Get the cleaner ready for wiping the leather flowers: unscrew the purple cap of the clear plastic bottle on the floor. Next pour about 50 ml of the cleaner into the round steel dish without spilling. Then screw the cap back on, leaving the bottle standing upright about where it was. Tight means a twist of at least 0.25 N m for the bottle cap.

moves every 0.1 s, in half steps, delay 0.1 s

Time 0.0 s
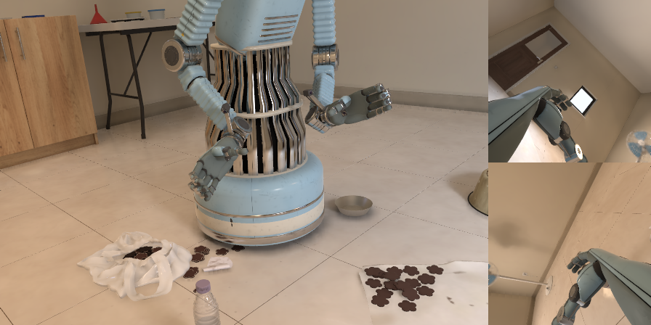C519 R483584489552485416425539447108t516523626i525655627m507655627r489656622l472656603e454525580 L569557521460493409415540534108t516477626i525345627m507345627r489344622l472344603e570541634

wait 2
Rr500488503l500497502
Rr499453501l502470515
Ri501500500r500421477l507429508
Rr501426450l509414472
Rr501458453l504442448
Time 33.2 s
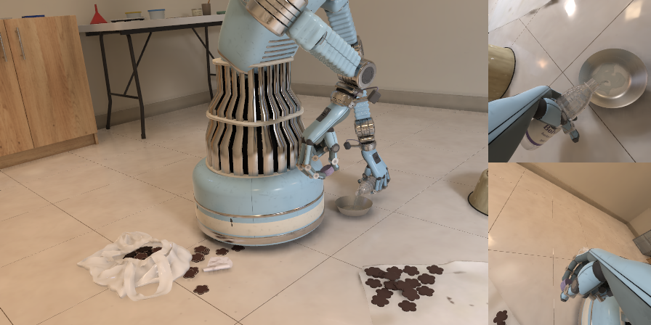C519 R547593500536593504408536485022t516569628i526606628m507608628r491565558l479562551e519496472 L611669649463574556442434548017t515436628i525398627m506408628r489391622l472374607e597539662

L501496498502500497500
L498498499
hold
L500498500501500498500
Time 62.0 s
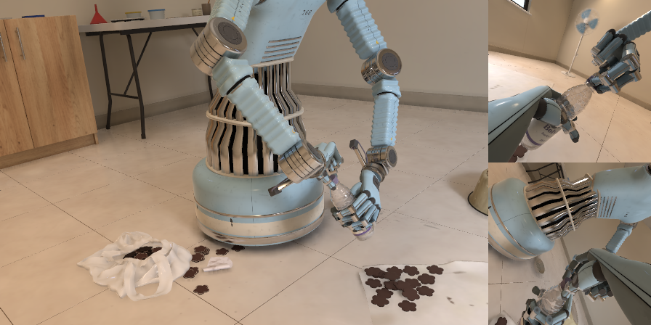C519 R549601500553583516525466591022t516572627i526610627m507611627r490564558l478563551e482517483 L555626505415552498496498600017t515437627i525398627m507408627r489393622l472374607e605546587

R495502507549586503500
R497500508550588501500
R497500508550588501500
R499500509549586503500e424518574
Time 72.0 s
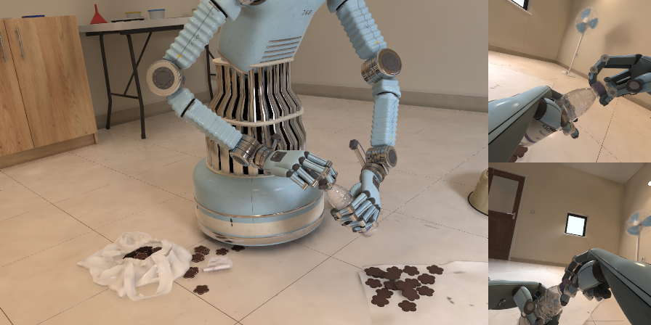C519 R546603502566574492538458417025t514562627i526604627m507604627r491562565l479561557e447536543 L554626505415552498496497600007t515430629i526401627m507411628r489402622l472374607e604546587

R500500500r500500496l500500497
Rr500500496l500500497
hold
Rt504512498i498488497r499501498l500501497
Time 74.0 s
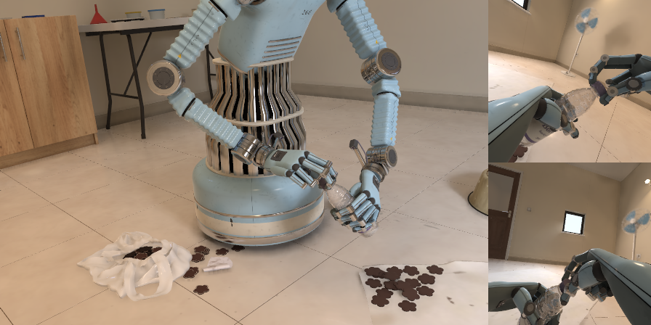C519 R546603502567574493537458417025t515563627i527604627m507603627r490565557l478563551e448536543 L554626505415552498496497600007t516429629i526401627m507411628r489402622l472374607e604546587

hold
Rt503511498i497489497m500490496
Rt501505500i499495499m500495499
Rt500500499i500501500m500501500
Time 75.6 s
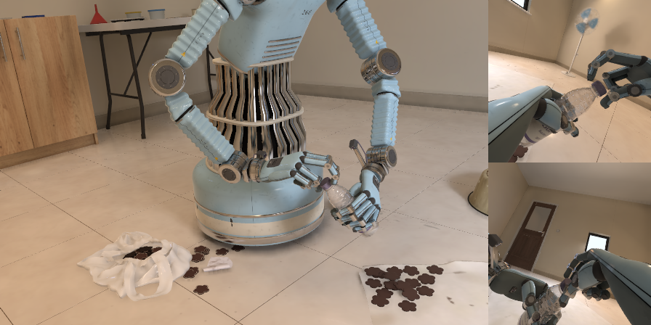C519 R546603502570571496561437451043t516559628i526618628m507618627r490563571l479561561e452534523 L555626505415553498496497600005t517428628i526401628m507411628r489402622l472374607e604546587

R500500500490484498500
Rl501499501
hold
R500500500499500502500
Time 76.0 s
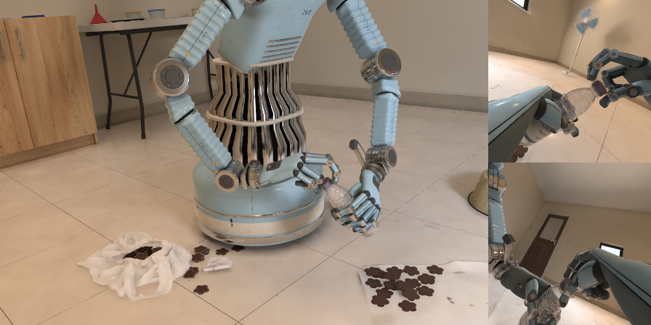C519 R546603502571570498564434462043t516559628i526618628m507618627r490563572l479561562e454534521 L555626505415553498496497600005t517428628i526401628m507411628r489402622l472374607e604546587

hold
hold
hold
Lt501489497
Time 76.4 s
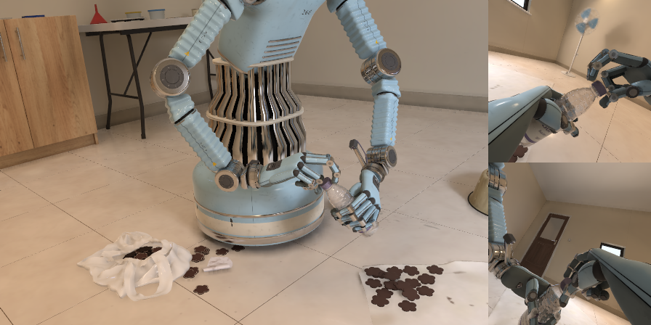C519 R546603502571571498565434462043t516559628i526618628m507618627r490563572l479561562e454534521 L555626505415552498496497600005t517428628i526401628m507411628r489402622l472374607e604546587

hold
hold
hold
hold
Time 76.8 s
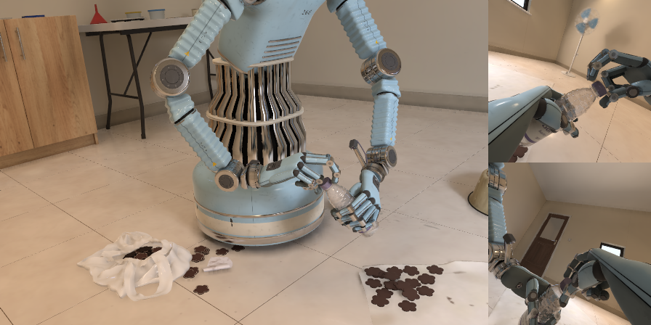C519 R546603502571571498565434462043t516559628i526618628m507618627r490563572l479561562e454534521 L555626505415552498496497600006t516429628i526401628m507411628r489402622l472374607e604546587

hold
hold
hold
hold
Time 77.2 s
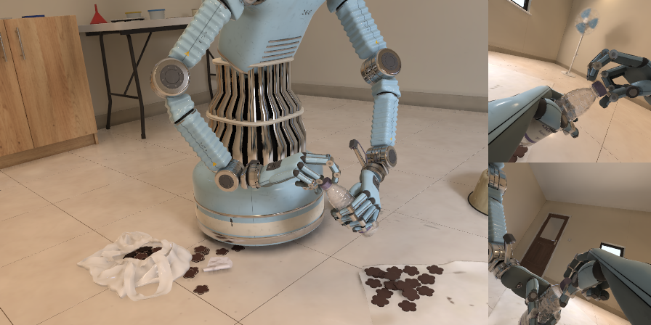C519 R546603502571571498565434462043t516559628i526618628m507618627r490563572l479561562e454534521 L555626505415552498496497600006t516429628i526401628m507411628r489402622l472374607e604546587

R499500502500500497500
R498502503498502496500
hold
hold
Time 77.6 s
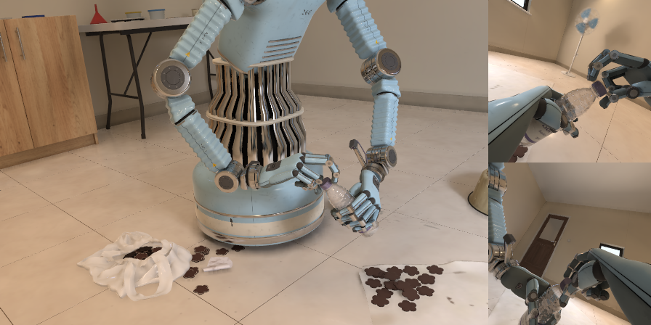C519 R546603502572569497563433462043t516559628i526618628m507618627r490563572l479561562e454535521 L555626505415552498496497600006t516429628i526401628m507411628r489402622l472374607e604546587

R500498500
hold
hold
hold
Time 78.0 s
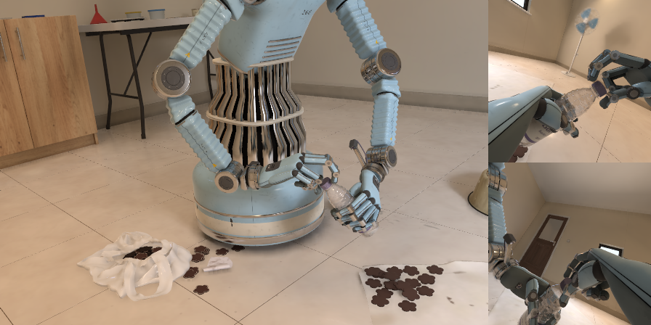C519 R546603502572569497563432462043t516559628i526618628m507618627r490563572l479561562e454535522 L555626505415552498496497600006t516429628i526401628m507411628r489402622l472374607e604546587

hold
hold
hold
Rt500501500i500498500m500498500
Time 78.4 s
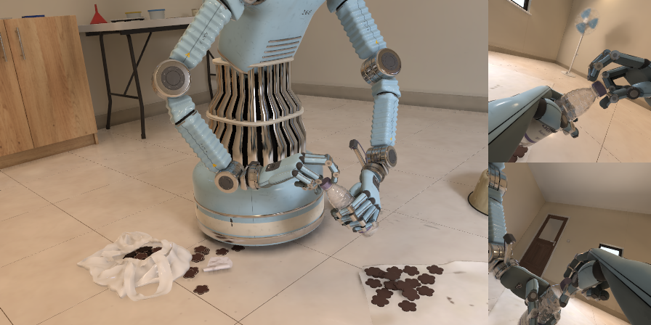C519 R545603502572569497563432462043t516559628i526618628m507618627r490563572l479561562e454535522 L555626505415552498496497600006t516429628i526401628m507411628r489402622l472374607e604546587

Rt500504499i500495500m500495500
Ri500495500 Li498511497
Rt500504499i500495500m500495500
Rt500505499i500495500m500495500
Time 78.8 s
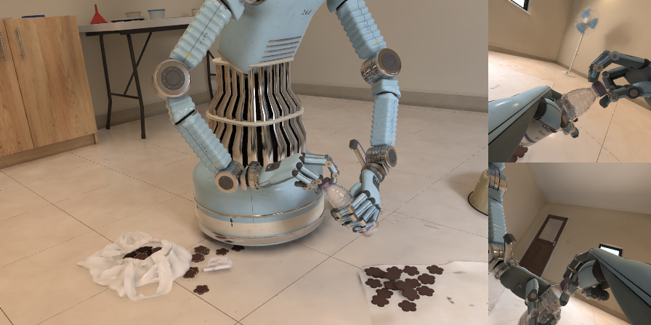C519 R545603502572569497563432462034t516563627i526613628m507614627r490563572l479561562e454535522 L555626505415552498496497600006t516429628i526401627m507411628r489402622l472374607e604546587

Rt500505500i500495500m500495500 Li498509498
Rt500505502i500500499m500495500
Rt501504499i499497499m500498499r500500499
Rt501510498i499493499m500495499r500500496l501500497
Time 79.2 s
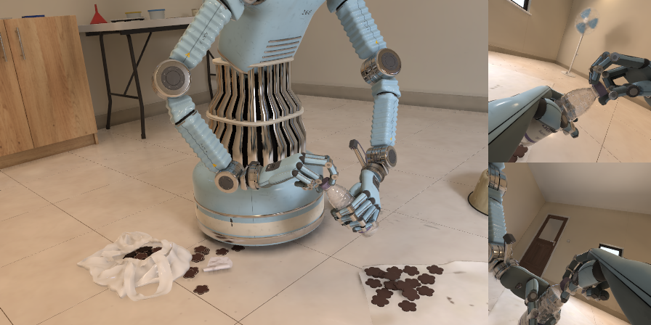C519 R546603502572569497563432462026t516568628i526611627m507609627r490563572l479561562e454535522 L555626505415553498496497600006t516429628i526401627m507411628r489402622l472374607e604546587

Rt501514496i499490499m500492498
Rt501511498i499492499m500494499r500500496l501500496
Rt501511497i498490498m500492498r500500496l501500497
Rr500500496l501500497
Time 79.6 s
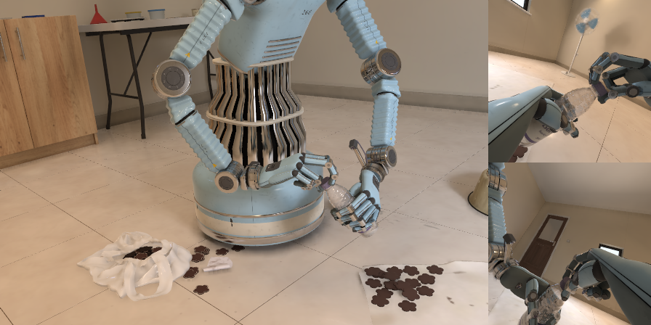C519 R546603502572569497563432462023t516570627i526611628m507609627r491562568l480561558e454535522 L554626505415552498496497600006t516429628i526401627m507411628r489402622l472374607e604546587

R499500502504504501500r500500496l501500497
R499500502509510501500t501511498r499500496l500500497
R499500502513516502500
R499498502517520500500t501512498i499488498m499491498r499500496l500500497
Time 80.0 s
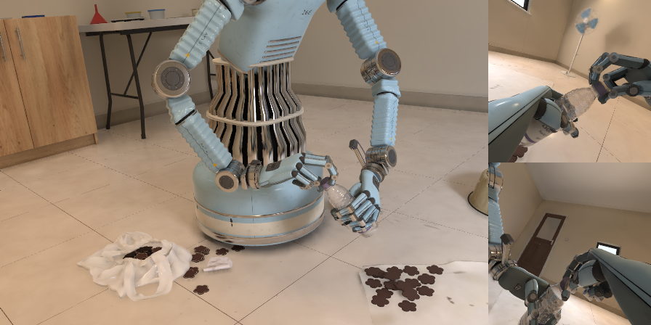C519 R546603503572569496561434456024t515570626i526611628m507609627r491562563l479561554e453535524 L554626505415552498496497600006t516429628i526401627m507411628r489402622l472374607e604546587

R499498502519524501500t502514497m499489497l500501497
R499500502520526502500t503516496i498487497m499488496r500501497e484500533
R499500502519522501500
R500498500514516500500r500502499
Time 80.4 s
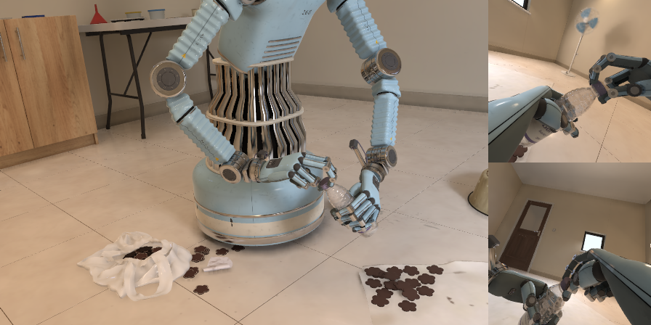C519 R546603503571570494552442437022t513571626i526609627m507610627r491562560l478562551e450536531 L554626505415552499496497600006t516428628i526401627m507411628r489402622l472374607e605546587

R500498500509510501500r499502499
hold
hold
Rt506515497r500501499
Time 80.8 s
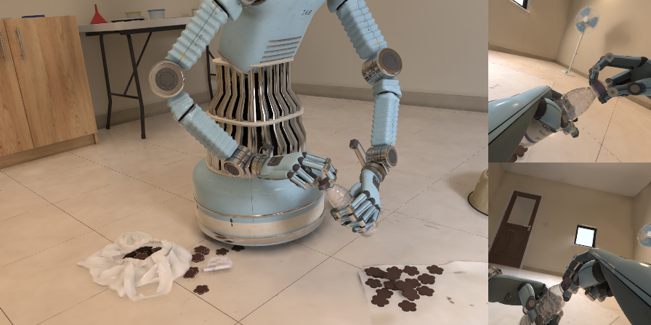C519 R546603503571570493548445431022t512571626i526609627m506610627r490564559l478562551e450536533 L554626505415552499497497600006t516428628i526401627m507411628r489402622l472374607e605545586

R497500500502502501500
hold
hold
hold
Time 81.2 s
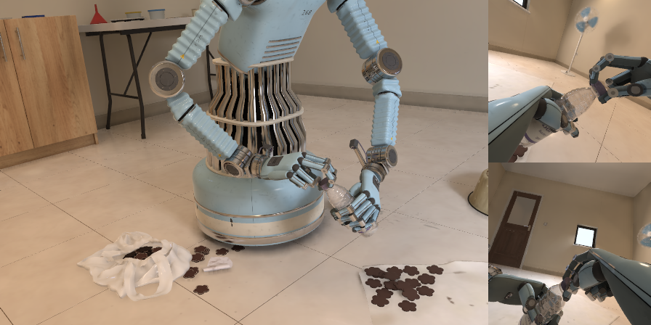C519 R546603503571570493548445431022t513571626i526609627m506610627r490564558l478562551e450536533 L554626505415553499497497600006t516428628i526401627m507411628r489402622l472374607e605545586

Rt507515496m500487496
hold
hold
hold
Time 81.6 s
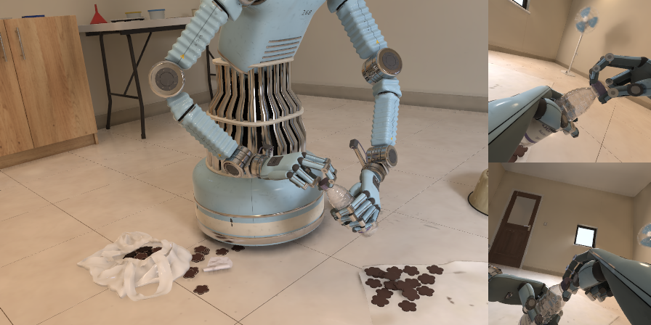C519 R546603503571571493548445432022t514571626i526609627m507610627r490564558l478562551e450536533 L554626505415553499497497600006t516428628i526401627m507411628r489402622l472374607e605545586

Lt500490497i498508499m499502499r500501500
Lt500496499i499503500m500501500
Lt500501500i500499500m500499500r500499500l500499500
Lt501503499i500498500m501497500r500496500l500497500
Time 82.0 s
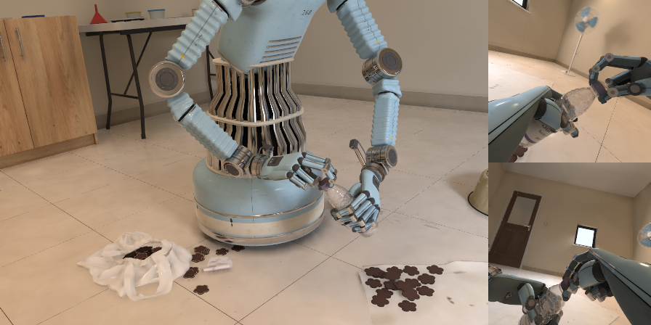C519 R546603503571570493548445432022t514571626i526609627m507610627r490564558l478562551e450536533 L554626505415553499497497600006t516429628i525401627m506411628r489403622l472374607e605545586

Lt500507499i500496499m500495500r500494500l500495500
Lt500514498i500486499m501476499r500484500l500486500
Lt501522499i500476500m500469500r500475501l500478500
Lt501529500i499467501m499466501r500468501l500480497
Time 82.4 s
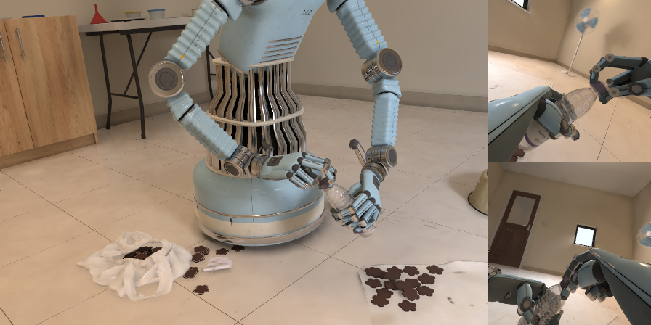C519 R545603503570571493548446431023t518571626i526610628m507609627r490564558l478562551e449536533 L555626505415553498496497600031t516440627i526390627m507394628r489391622l472362607e605546587

Lt500525502i499469500m499470500r500477501l500488496
Lt500513499i499481499m499479499r500483498l500497498
Lt500504500i500493499m500487498r500488499l500498499
Lt500500498
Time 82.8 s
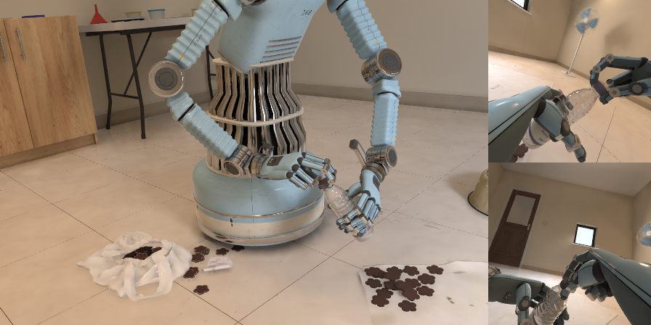C519 R545603503570571493548446431023t518571626i526610628m507609627r490564558l478562551e449536534 L555626505415553498496497600092t516467629i525356628m506360629r489362623l472345603e605546587

Lt500498498
L503498500l500502502
L507496497t500499499l500504503
L511492495l500505502
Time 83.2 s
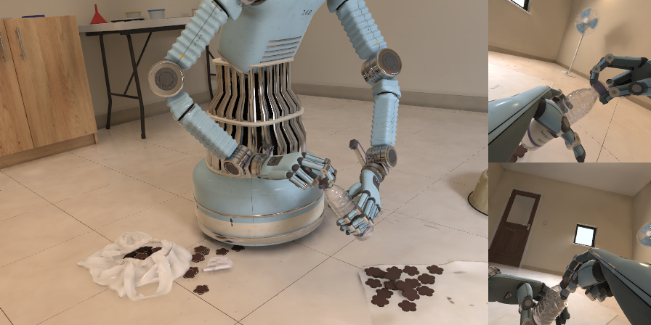C519 R545603503570571493548446431022t518571626i526610628m507609627r490564558l478562551e449536534 L555626504415553498496497600094t517466627i525355627m506355627r489354622l472346604e605545587

L512492494l501507503
L518490495l500503500
L525484496
L537476496
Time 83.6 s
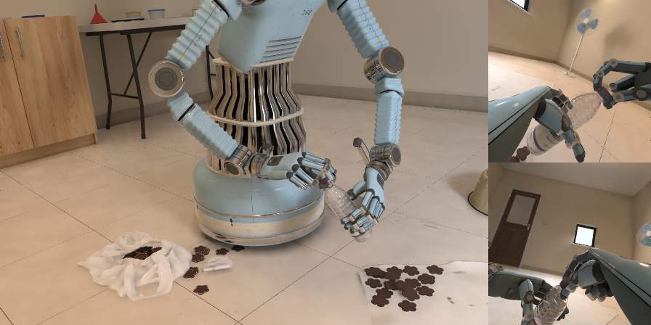C519 R545603503570571493548446431022t519571626i526610628m507609627r490564558l478562551e449536534 L558624503415553498496497600094t517466627i525355627m506355627r489354622l473353607e609544587

Rt500515496i498486497m499489497 L548470502
R497500498 L563462505
R490500493500502503500 L574456506
R477500481501504506500 L582458516
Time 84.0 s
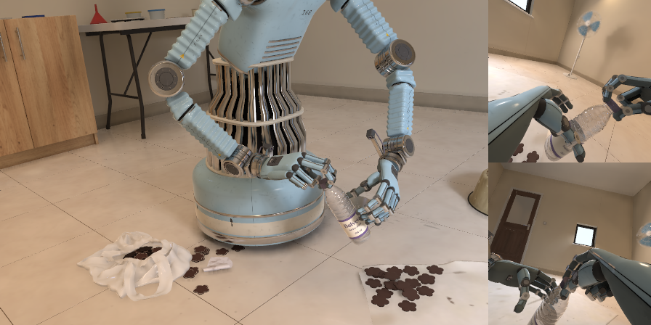C519 R545603502570571493548446431022t518571626i526610628m506609627r490564558l478562551e449535533 L570617503415553498496497600094t517466627i525355627m506355627r489354622l473352606e620537589

R462502471503504507500 L584462527
R443504460504504508500 L582468536
R430506451505506511500 L579474541
R423508443505510513500 L565482536
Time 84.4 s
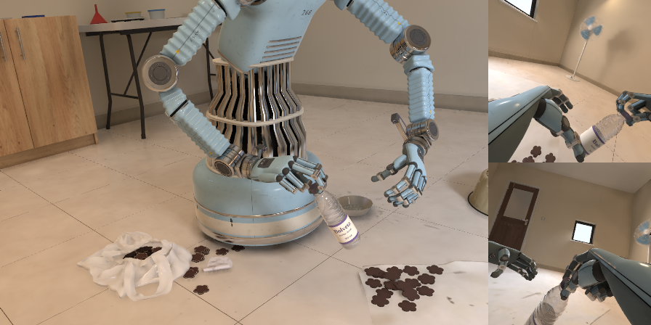C519 R537604496566575493548450428022t518571626i526610628m506609627r490564558l478562551e445531531 L587610509415553498496497600094t517466627i525355627m506355627r489354622l473352606e629530594

R418510440504510515500t499516496 L545490529
R416510439504510515500 L523496516
R416512439506512516500e486466475 L508498506
R416516439505512518500
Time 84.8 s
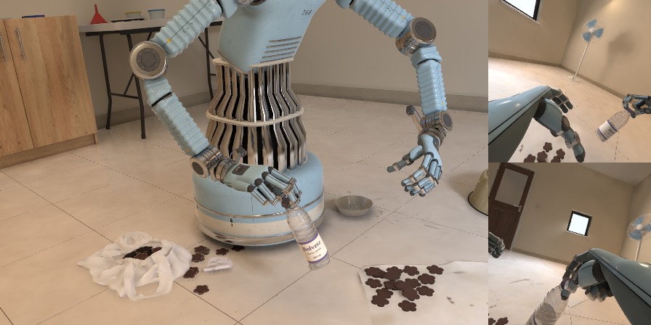C519 R518607483557581492548458423022t516571626i526610628m506609627r490564558l478562551e440523527 L597607515415553498496497600094t517466627i525355627m506355627r489354622l473352606e634526598

R419516438505512518500
R420520439505514521500
R419524441504516522500
R419528441504518522500
